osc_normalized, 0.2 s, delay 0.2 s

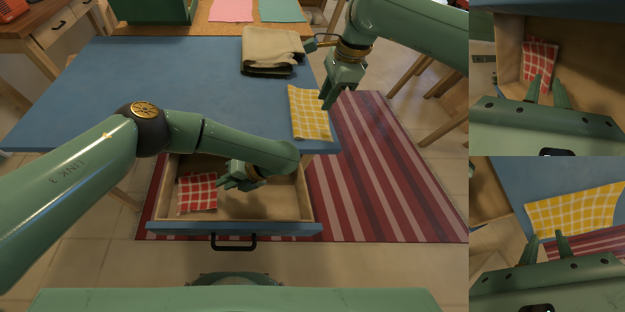R 592 -249 892, 0 1 -100, 100 -6 0, 34. L 419 33 719, 0 67 -74, 0 -74 -67, 24. Base. Head 0 57. Camera 194 0 1230, 54 0 -84, 0 -100 0

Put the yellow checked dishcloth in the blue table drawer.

[0.000, 0.000, 0.000, 0.000, 0.000, 0.000, 0.39, 0.004, -0.005, 0.030, -0.010, 0.000, -0.003, 0.56, 0.000, 0.000, 0.000, 0.000, 0.000]
